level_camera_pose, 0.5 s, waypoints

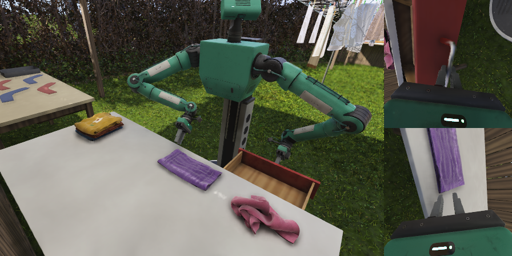R -61 607 919, -32 62 -72, -40 -78 -49, 24. L 500 753 887, -49 64 -59, 41 77 50, 12. Base. Camera 1461, 1 49 87, 100 -3 0
R485652480468562428460422451024 L625688472451564441541577550012 B500500500

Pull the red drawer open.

L628688476452565441542576550000
